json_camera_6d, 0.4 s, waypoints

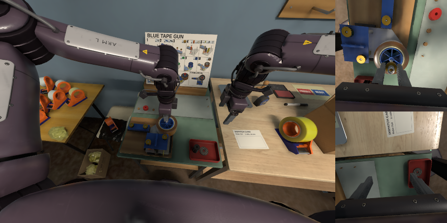R 255 5 504, 0 61 79, -10 79 -60, 90. L -5 23 535, 0 61 79, 10 -79 61, 27. Base. Head 6 53. Camera 1438, 0 -60 -80
{"right": {"position": [0.255, 0.005, 0.504], "rotation": [0.995, 0.077, -0.059, -0.097, 0.791, -0.604], "gripper": 0.090}, "left": {"position": [-0.005, 0.023, 0.535], "rotation": [-0.995, -0.078, 0.061, 0.099, -0.790, 0.606], "gripper": 0.027}, "base": [0.000, 0.000, 0.000], "head": [0.099, 0.918]}

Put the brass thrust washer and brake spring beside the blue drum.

{"right": {"position": [0.255, 0.005, 0.505], "rotation": [0.995, 0.074, -0.064, -0.098, 0.793, -0.602], "gripper": 0.090}, "left": {"position": [-0.005, 0.037, 0.555], "rotation": [-0.995, -0.077, 0.061, 0.098, -0.794, 0.599], "gripper": 0.019}, "base": [0.000, 0.000, 0.000], "head": [0.101, 0.918]}
